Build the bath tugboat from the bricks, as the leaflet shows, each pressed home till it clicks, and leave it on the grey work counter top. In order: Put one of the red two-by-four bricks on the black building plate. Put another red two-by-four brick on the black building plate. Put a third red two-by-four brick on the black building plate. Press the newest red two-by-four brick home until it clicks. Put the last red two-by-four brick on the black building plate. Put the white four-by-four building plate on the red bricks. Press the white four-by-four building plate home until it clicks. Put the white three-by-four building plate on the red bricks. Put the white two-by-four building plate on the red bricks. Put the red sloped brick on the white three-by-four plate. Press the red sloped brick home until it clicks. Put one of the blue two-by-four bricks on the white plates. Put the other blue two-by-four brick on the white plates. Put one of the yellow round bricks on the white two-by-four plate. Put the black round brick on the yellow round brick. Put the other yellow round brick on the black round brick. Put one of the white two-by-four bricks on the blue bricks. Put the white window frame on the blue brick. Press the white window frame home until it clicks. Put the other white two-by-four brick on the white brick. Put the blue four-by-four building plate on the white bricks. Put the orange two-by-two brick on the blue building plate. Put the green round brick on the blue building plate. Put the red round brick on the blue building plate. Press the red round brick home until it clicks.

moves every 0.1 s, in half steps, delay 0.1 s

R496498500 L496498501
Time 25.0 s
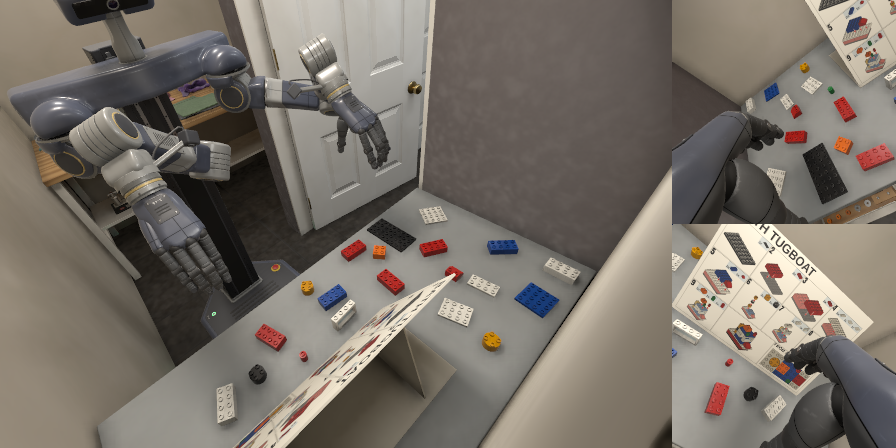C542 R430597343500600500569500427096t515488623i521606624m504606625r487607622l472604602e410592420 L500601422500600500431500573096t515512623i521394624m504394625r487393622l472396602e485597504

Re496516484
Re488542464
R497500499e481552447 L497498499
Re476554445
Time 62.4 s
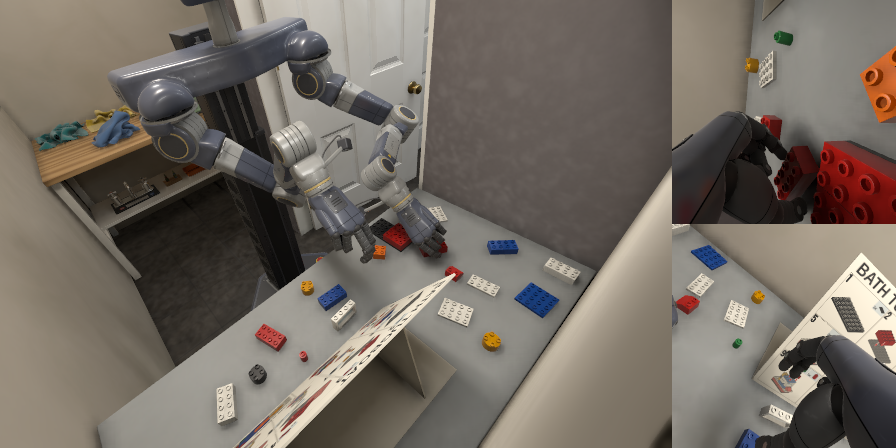C542 R491622368500600500566500425072t515503625i524590625m506590625r490540566l479540560e452627433 L543658395557582510482500598028t515483625i515424625m506457574r490460566l479461559e534618489

hold
Lt500494500i499504500
Lt500493500
Lt500493500i500505500
Lt500494500i500505500
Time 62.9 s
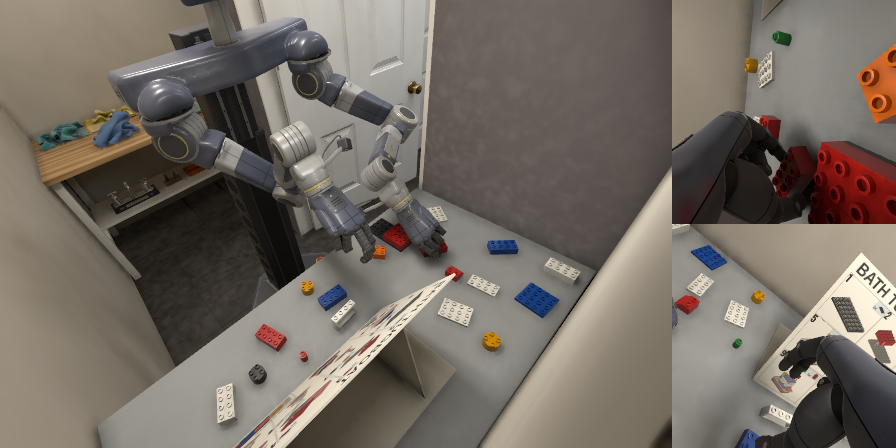C542 R491622368500600500566500425072t515503625i524590625m506590625r490540566l479540560e452627433 L542658394557582510482500598021t515478625i515427625m506457574r490460566l479461559e534618489

Lt500495500i500505500
Lt500495500i500505500
Lt501493498i501507499
Lt502478493i503521494m500500497r500500497l500500498
Lt504465485i506534486
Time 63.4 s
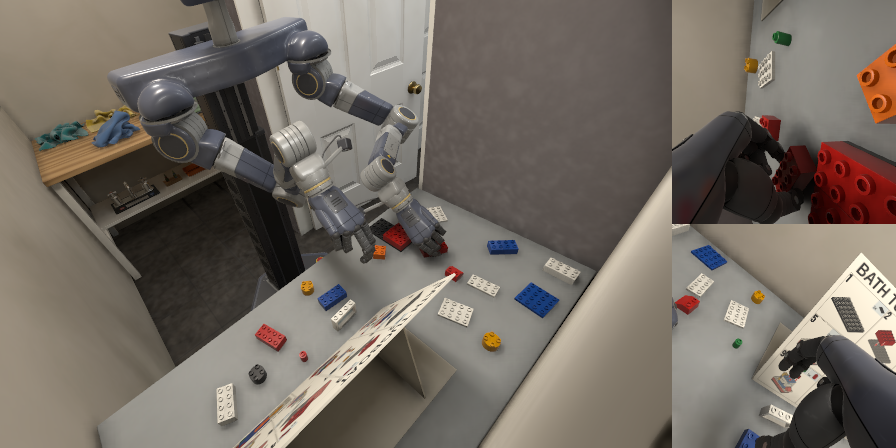C542 R491622368500600500566500425072t515503625i524590625m506590625r490540566l479540560e452627433 L542658394557582510482500598014t515473625i515430626m506457574r490460566l479461559e534618489

Lt504462482i506538482m500500497r500500497l501500497
Lt504462482i507539481m500500497r500500497
Li508539481m500500497r500500497l501500498
Li506540481m500500497r500500497l500500498
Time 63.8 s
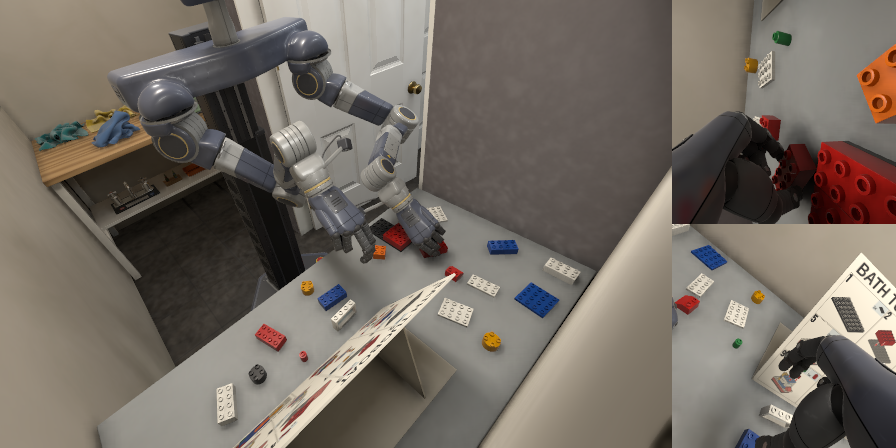C542 R491622368500600500566500425072t515503625i524590625m506590625r490540566l479540560e452627433 L542658394557582510482500598012t515470624i516431625m506457570r490460563l479460556e534618489

Lm500500497r500500497l500500498
hold
L498496501m500500497r500499497l500499498
L498478501
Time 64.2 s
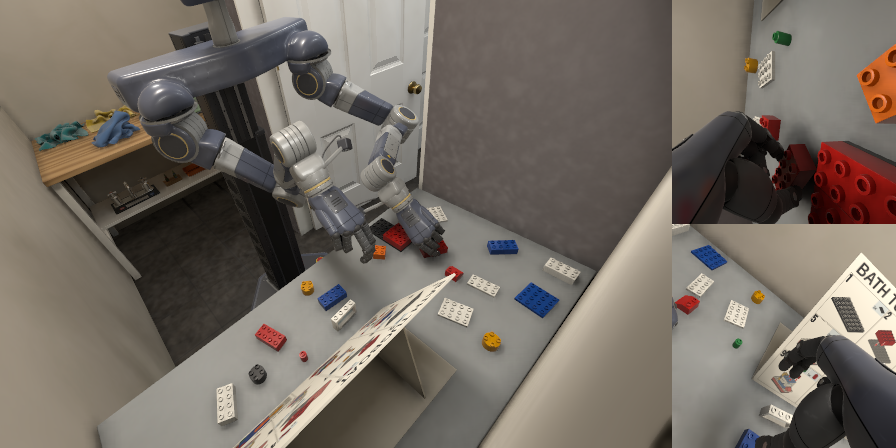C542 R491622368500600500566500425072t515503625i524590625m506590625r490540566l479540560e452627433 L542658394557582510482500598012t515470624i515431625m507457567r490460559l479460554e534618489

L495460504500504500500
L487456511500516500500m500499498r500499499l500499499
L481460518500528500500e519478538
L477466524500532500500e518478547
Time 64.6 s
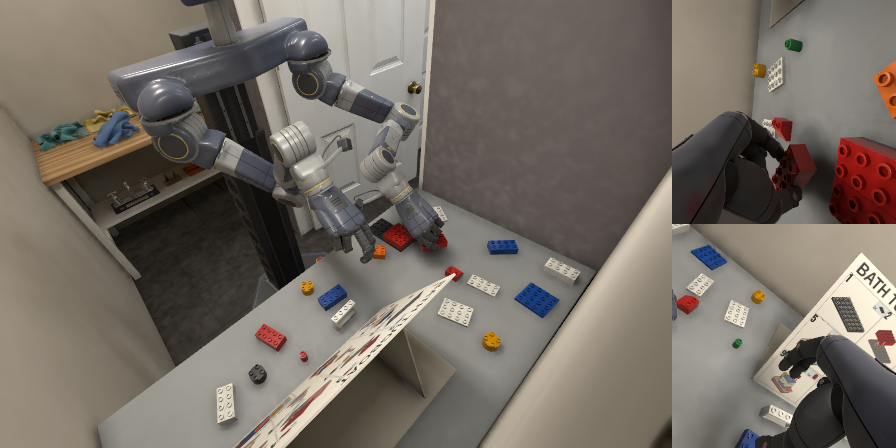C542 R491622368500600500566500425072t515503625i524590625m506590625r490540566l479540560e452627433 L541651395557582507488500599012t515470624i515431625m507456564r490459557l479459552e536615491

L471472531500534500500m500499499r499499499l500499499e512482553
L465476535500534500500
L460480540501534502500
L456486541501534502500
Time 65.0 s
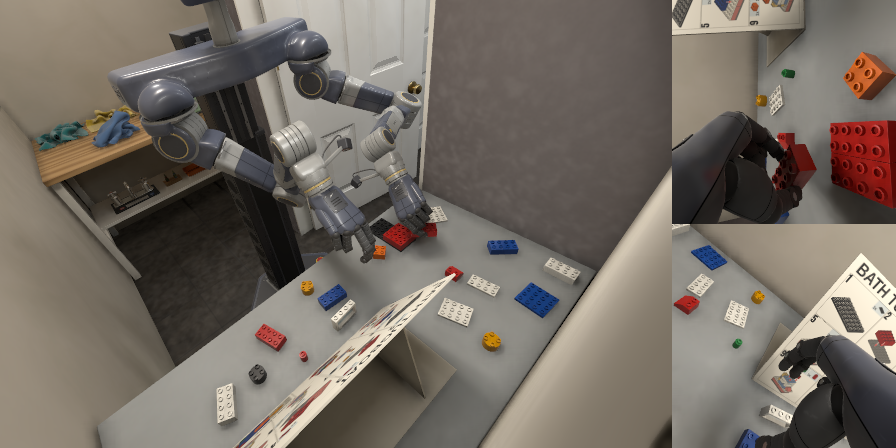C542 R491622368500600500566500425072t515503625i524590625m506590625r490540566l479540560e452627433 L535645401557582492513500599013t515470624i515431625m507455563r490458556l478458551e539611503

L457490543500534500500
L457494543500534500500
L459498542500534500500e499470556
L460502540501534502500
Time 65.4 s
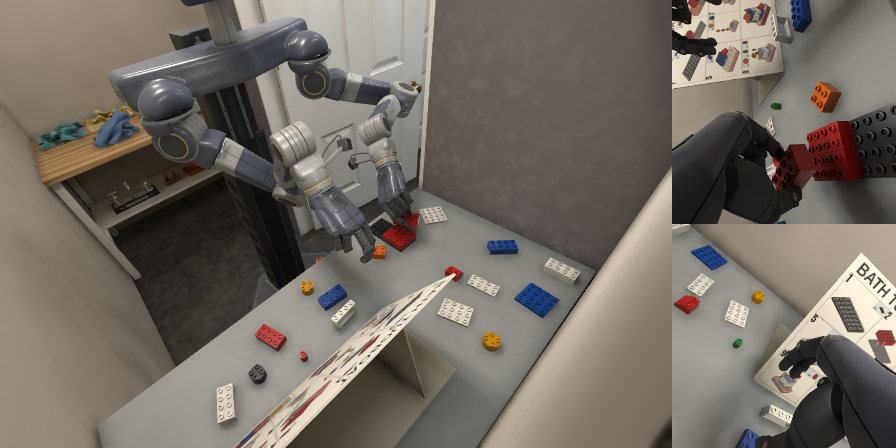C542 R491622368500600500566500425072t515503625i524590625m506590625r490540566l479540560e452627433 L526642410553582477539500592013t515470624i515431625m507455562r490458556l478458551e539608517

L461506537503534501500
L466510533502534499500
L472516528500534500500
L478520521501530502500
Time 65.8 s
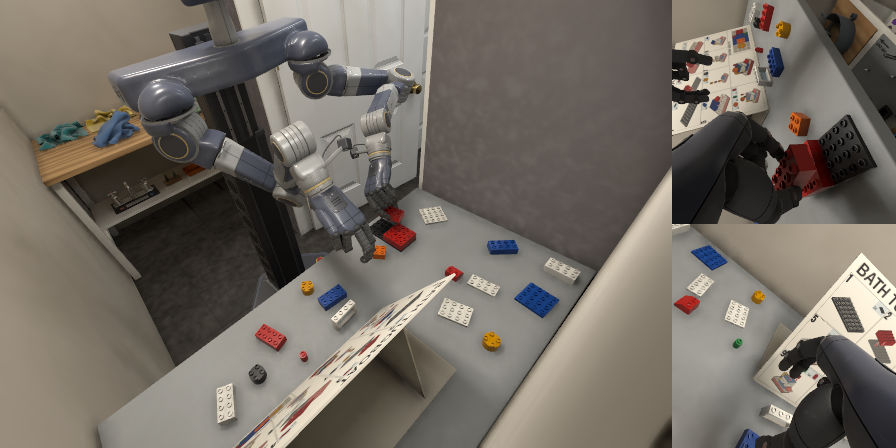C542 R491622368500600500566500425072t515503625i524590625m506590625r490540566l479540560e452627433 L518644418545582465562499579013t515470624i515431625m507455562r490458556l478458551e539600528

L484522515500526500500
L492514507500516500500
hold
L496500500
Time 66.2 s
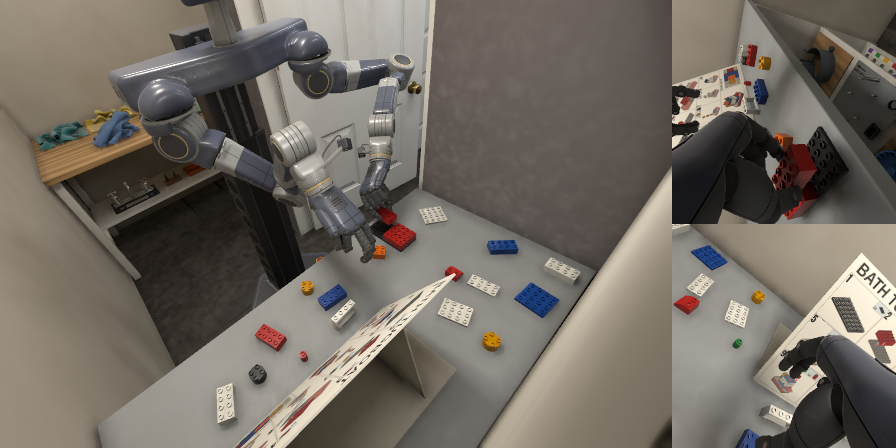C542 R492622368500600500566500425072t515503625i524590625m506590625r490540566l479540560e452627433 L515648422538582457575500566013t515470624i515431625m507455562r490458556l478458551e539592532

hold
L496502501
L501516502496502501500
L503528503494502502500
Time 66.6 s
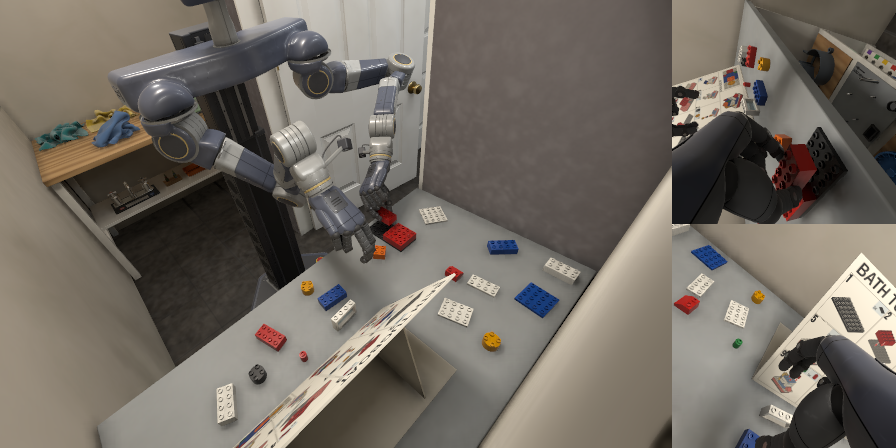C542 R491622368500600500566500425072t515503625i524590625m506590625r490540566l479540560e452627433 L514648422537582457576500565013t515470624i515431625m507455562r490458556l478458551e539592532

L501528502496502501500
L500524500
L499516498
L497510499
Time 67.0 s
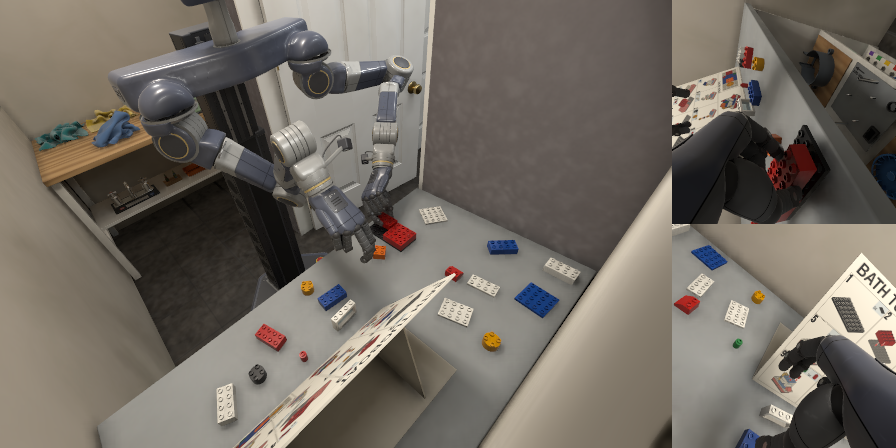C542 R492622368500600500566500425072t515503625i524590625m506590625r490540566l479540560e452627433 L515654422536581454577503564013t515470624i515431625m507455562r490458556l478458551e538595533

L497504499
hold
Lt506463483r500499500
hold
hold
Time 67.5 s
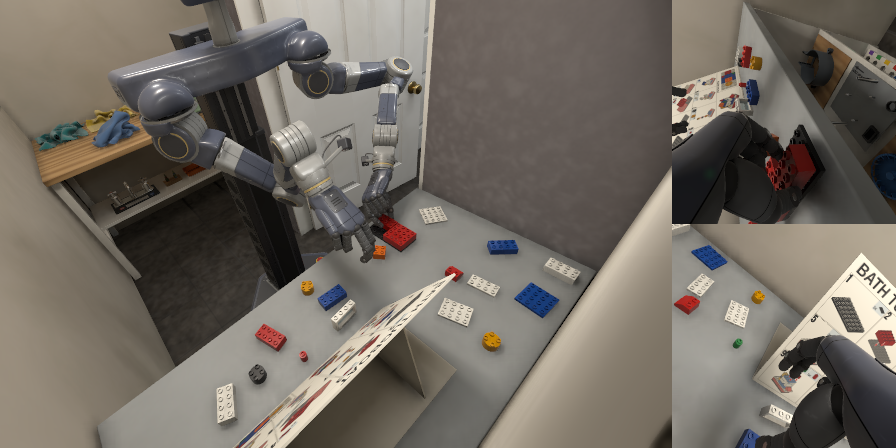C542 R491622368500600500566500425072t515503625i524590625m506590625r490540566l479540560e452627433 L515655422536581454577503564013t515470624i515431625m507455562r490457556l478458551e538596533

L498500501500500500500
L500498500
L500498500498498501500
L500500500
L498506501
